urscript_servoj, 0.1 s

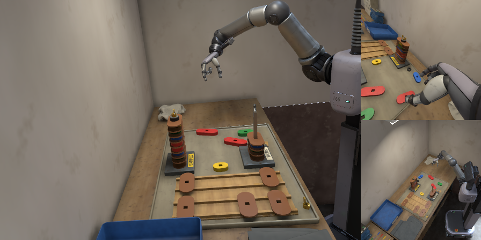R joints 149 11 -66 93 70 -79 -73, 409 -427 269, 5 43 -90, 99 -12 0, 38, tips 13 5 105, 12 74 105, 5 36 62, -8 34 55. Torso joints 734. Base. Camera 1096 710 622, -38 -85 -38, -89 45 -11
servoj([2.6068, 0.1836, -1.1516, 1.6194, 1.2274, -1.3745, -1.2698])
rq_move(135)
set_thumb([0.013, 0.005, 0.105])
set_index([0.012, 0.074, 0.105])
set_middle([0.005, 0.036, 0.062])
set_ring([-0.008, 0.034, 0.055])
set_torso([0.734])
set_base([0.000, 0.000, 0.0000])

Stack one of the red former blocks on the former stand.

servoj([2.5351, 0.2918, -1.0608, 1.5344, 1.1974, -1.3860, -1.3937])
rq_move(136)
set_thumb([0.013, 0.006, 0.105])
set_index([0.013, 0.074, 0.105])
set_base([0.000, 0.000, -0.0001])
